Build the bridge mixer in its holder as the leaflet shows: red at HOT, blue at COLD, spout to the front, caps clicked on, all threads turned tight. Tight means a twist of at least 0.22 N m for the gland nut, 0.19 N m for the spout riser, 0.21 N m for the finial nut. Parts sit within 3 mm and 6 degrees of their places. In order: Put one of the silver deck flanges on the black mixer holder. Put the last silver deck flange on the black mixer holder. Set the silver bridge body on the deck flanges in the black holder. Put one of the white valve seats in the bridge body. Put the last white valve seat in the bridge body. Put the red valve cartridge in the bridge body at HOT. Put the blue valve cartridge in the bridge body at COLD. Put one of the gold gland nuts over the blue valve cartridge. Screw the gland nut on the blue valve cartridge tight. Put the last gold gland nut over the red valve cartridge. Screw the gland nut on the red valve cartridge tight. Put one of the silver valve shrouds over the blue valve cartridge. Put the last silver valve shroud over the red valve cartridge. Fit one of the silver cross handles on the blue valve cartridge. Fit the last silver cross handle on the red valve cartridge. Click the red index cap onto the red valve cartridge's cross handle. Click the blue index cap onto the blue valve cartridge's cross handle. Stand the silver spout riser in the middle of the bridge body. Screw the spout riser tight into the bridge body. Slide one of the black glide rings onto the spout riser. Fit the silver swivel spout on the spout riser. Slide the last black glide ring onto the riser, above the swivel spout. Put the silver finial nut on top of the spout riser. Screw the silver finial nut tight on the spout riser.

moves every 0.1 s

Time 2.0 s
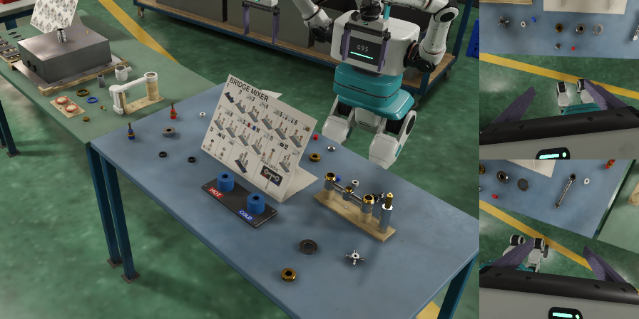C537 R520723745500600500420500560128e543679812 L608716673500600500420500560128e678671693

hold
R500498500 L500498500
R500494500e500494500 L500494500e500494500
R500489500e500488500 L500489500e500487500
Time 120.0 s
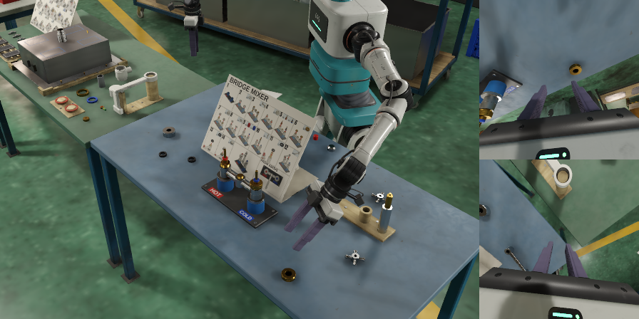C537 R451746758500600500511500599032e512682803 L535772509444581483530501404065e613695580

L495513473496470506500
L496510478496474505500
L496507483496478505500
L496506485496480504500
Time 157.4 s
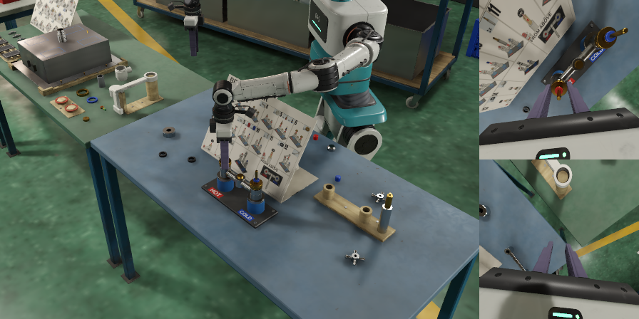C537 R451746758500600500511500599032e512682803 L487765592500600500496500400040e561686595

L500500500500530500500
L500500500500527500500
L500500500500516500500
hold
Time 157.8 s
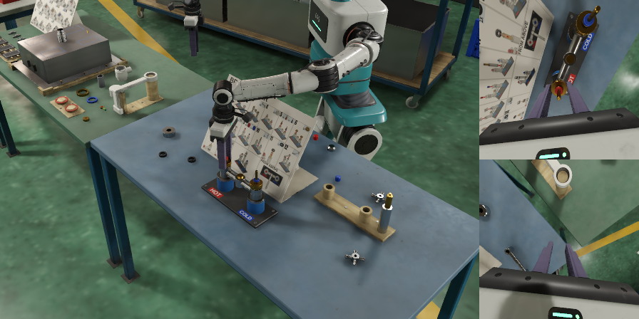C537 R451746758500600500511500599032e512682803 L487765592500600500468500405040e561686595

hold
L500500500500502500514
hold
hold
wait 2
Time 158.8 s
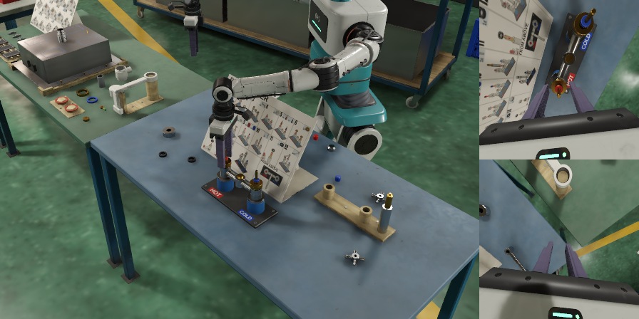C537 R451746758500600500511500599032e512682803 L487761592500600500467500406054e561685595

L501459500e503481501
L500452500
L500459500
L500471500
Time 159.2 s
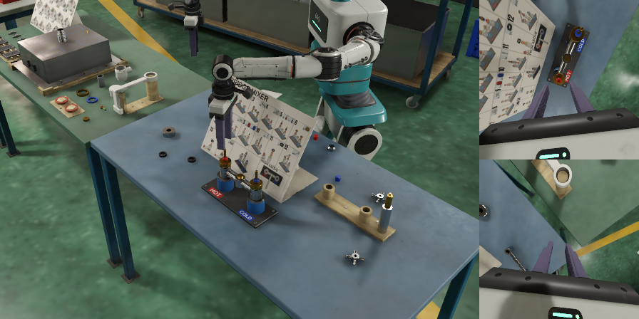C537 R451746758500600500511500599032e512682803 L487743592500600500468500405054e562677595

L500486500
L500496500
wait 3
B499500501
B494500511
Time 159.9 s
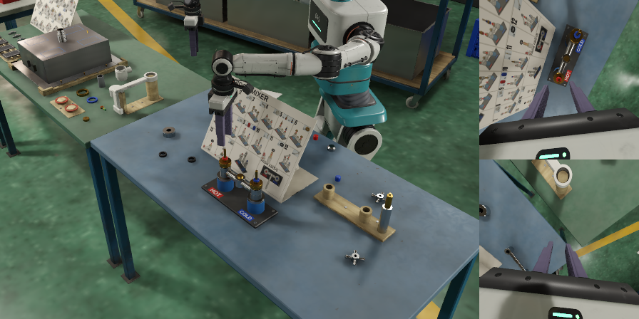C537 R451746758500600500511500599032e512682803 L487741592500600500468500405054e562676596

B485500528
L503499499 B477499543
R502498498 L504499498 B474499547
B479499538
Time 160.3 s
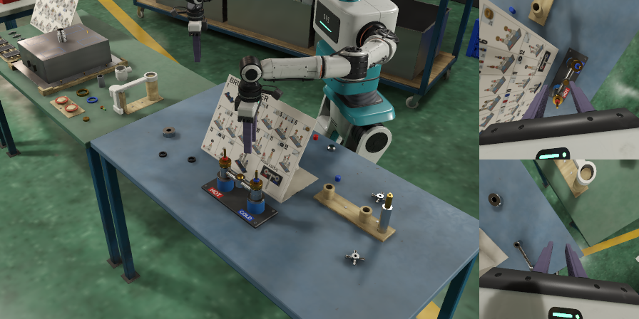C537 R457746742500600500500500600032e511682794 L511741581500600500479500402054e585676593

L498500501 B489500520
B500500510
R498502502 L496501501 B508500517
R499500500 L499501499 B514500534
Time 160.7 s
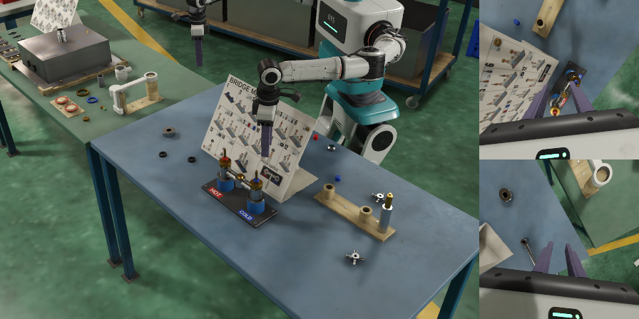C537 R457746734500600500494500600032e509682788 L520740576500600500485500401054e593676592

R500499497 L502501498 B519501549
B523501559
R500501498 B525501565
L500500500 B525502567
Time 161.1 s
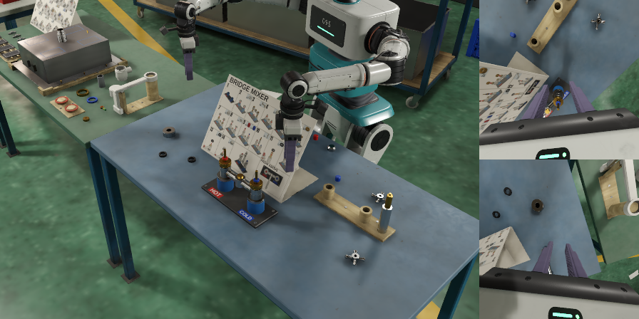C537 R448746701500600500477500597032e490682764 L538741557500600500502500400054e608676586

B523502564
B521501557
B517501546
R499500502 L499499501500500500500 B512500531
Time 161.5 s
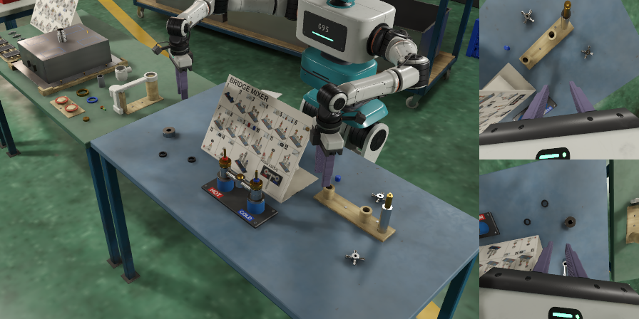C537 R446746667500600500460500592032e476682736 L560741541500600500520500402054e623676582

L499500501 B505500515
R500499503 L498499502
hold
hold
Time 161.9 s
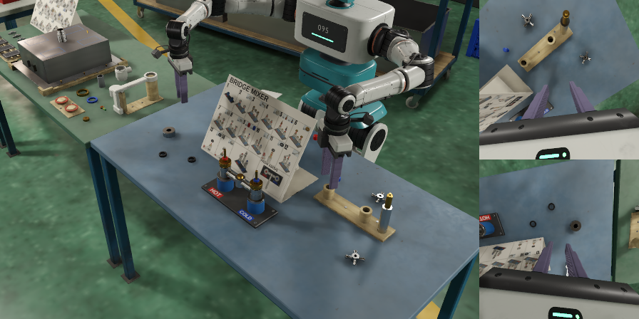C537 R446746664500600500458500591032e474682733 L563740540500600500522500403054e625676582

hold
hold
R500500500
hold
hold
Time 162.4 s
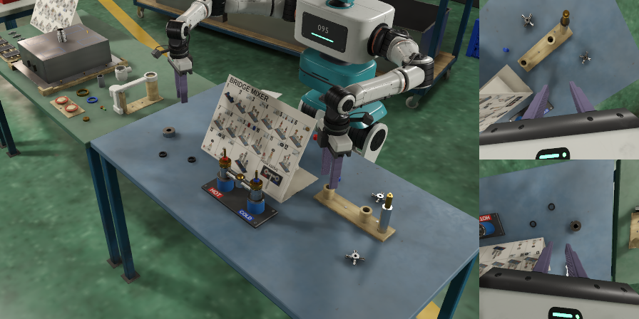C537 R446746663500600500458500591032e474682733 L563741540500600500522500403054e625676582

R497506502499499502500 L504501507500505500500
R492514505497498505516 L509501513500512500500
R485527509496497508500 L511500516500520500500
R479538512495496511533 L510501517500528500500
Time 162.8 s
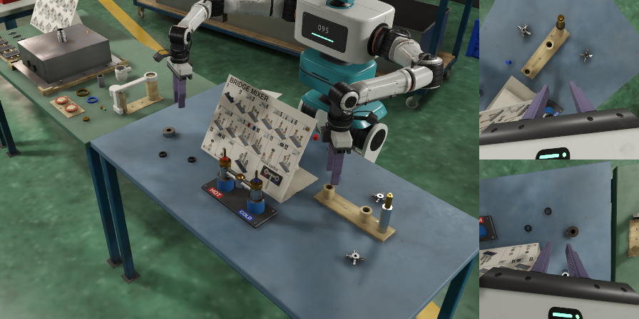C537 R442755666491599495455500589046e473685738 L567741545500600500499500400054e631676582

R475545514494495511500 L511502520501533500500
R475545515494495511516 L513502523501534500500
R479540513494496510500 L514502526500535500500
R483532510494496509500 L514502528500535500503
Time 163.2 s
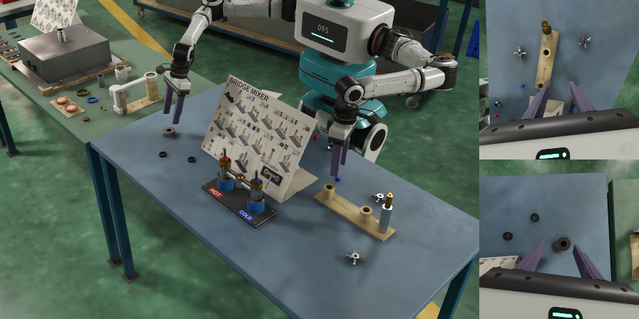C537 R432774672476596486449500586073e473693750 L572742556499600499448499414054e642677582

R487523507495497507500 L514503531501534500500
R491516505496498505500 L513504533501534499505e520501504
R495510502498499503500 L512504534501535499500
R498505501 L511504536501535499500
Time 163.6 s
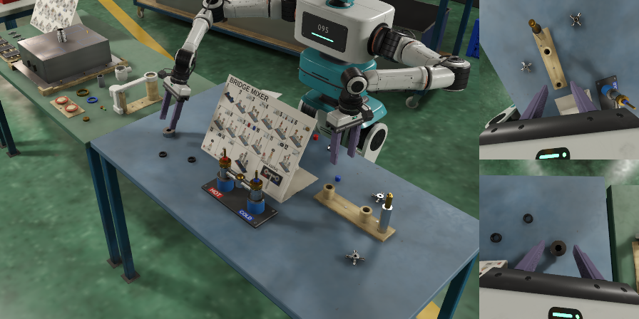C537 R428780674470593481446500584073e473697755 L578743570500600499412499453059e651679584

R500503500 L510505537501535500500
L509505538501534500504
R500501500 L506505538501534499500
L503506539501535499500
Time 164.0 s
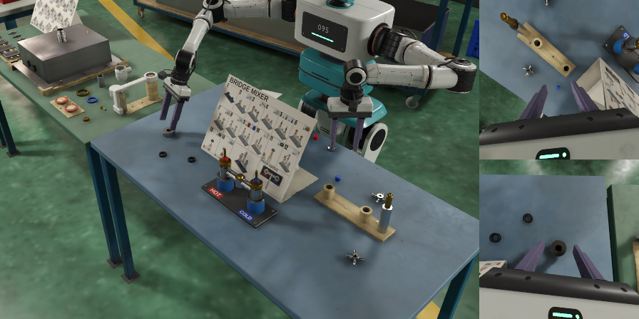C537 R428780674470593481446500584073e473697755 L581746587500600499400500505063e657681585

L501507539501535500500e498499500
L499507539501534500503e494496499
L496507540501534500500
L493508540500535500500
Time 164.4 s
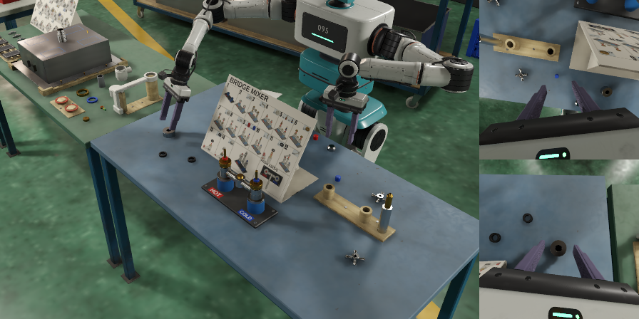C537 R428781674470593481446500584073e473698755 L581749605500600500417500555066e654680584

L491509538500535500500
L489509537501534500504
L486510536500534501500e470495494
L484510535499534503500e468494496
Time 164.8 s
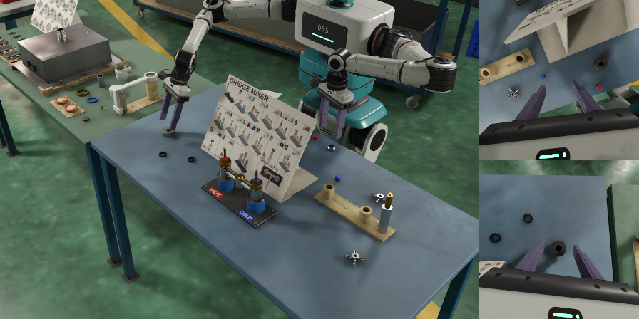C537 R428780674470593481446500584073e473697755 L575753621498600499457500590070e641679582

L483511534499533504500
L480512533499530505503
L473515538500520506500
L467520543500510508500
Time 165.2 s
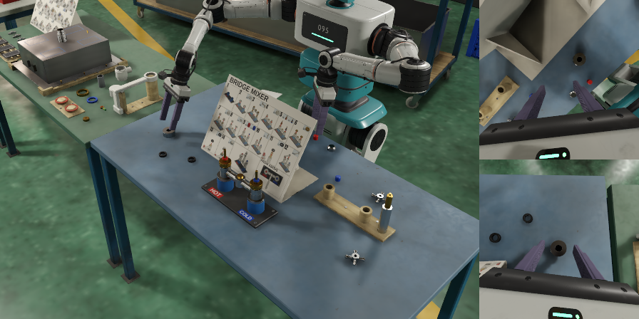C537 R428780674470593481446500584073e473697755 L565759637490600499493500600073e623679582

L463525544500504509500e439511511
L462529541500501509500
L468531531500499509500
L476531521501499508500
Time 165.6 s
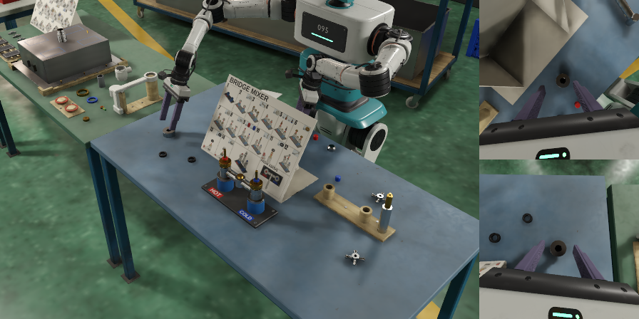C537 R428781674470593481446500584073e473697755 L550773653478598499496501600073e598686588

L486526511
L494520504
L498512500
L499507499
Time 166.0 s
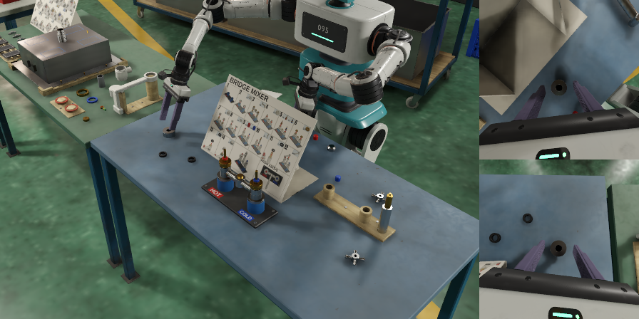C537 R428781674470593481446500584073e473697755 L548780656476597499496500600073e593693590

L500503499
L500502500
hold
L500500500
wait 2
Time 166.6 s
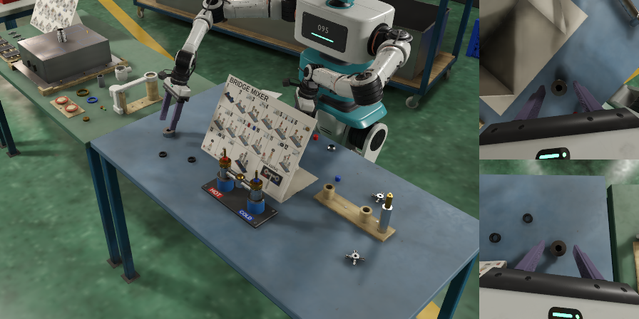C537 R428781674470593481446500584073e473697755 L548781656476597499496500600073e593694590

L500504499
L500510499
L501515499
L501518499
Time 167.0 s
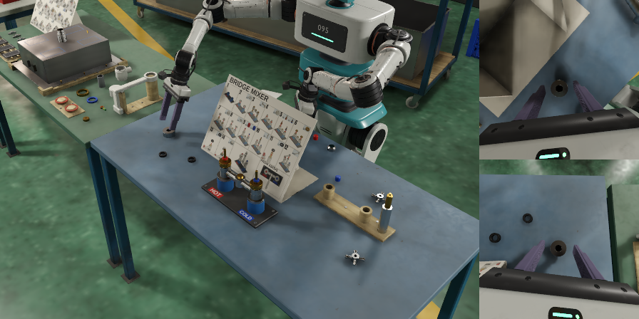C537 R428781674470593481446500584073e473697755 L548785655476597499496500600073e593697590

L500516499
L501512500500500500464
L501506500
L500503500
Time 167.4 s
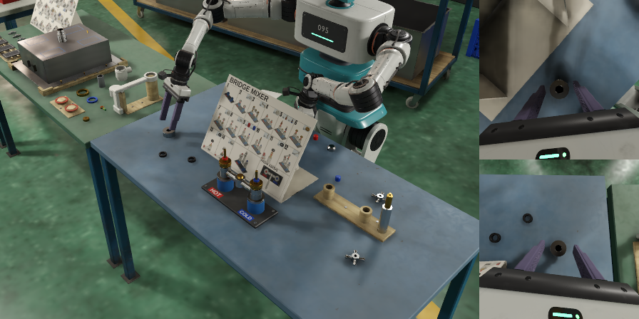C537 R428781674470593481446500584073e473697755 L548790655476597499496500600073e593700591

hold
hold
hold
hold
hold
